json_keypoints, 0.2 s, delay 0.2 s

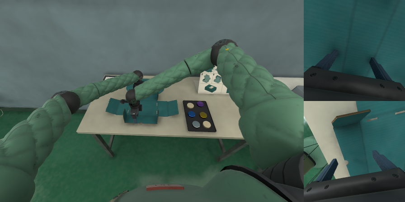R 642 -13 843, 4 -1 -100, 97 -25 4, 100. L 891 -65 795, 0 0 -100, -97 25 0, 93. Base. Head -12 48. Camera 141 -18 1553, 65 -14 -75, -21 -98 0
{"right": {"points": [637.3, -11.4, 963.1, 583.8, 2.0, 840.7, 700.2, -27.6, 845.6]}, "left": {"points": [890.7, -65.3, 914.8, 836.2, -51.1, 794.8, 945.4, -79.2, 794.8]}, "base": [0.0, 0.0, 0.000], "head": [-0.211, 0.838]}

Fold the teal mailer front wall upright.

{"right": {"points": [616.5, -6.6, 926.7, 587.4, 0.5, 798.1, 691.8, -25.9, 820.0]}, "left": {"points": [887.6, -64.7, 902.8, 832.0, -50.2, 782.9, 942.6, -78.7, 782.6]}, "base": [-0.2, -0.2, 0.000]}
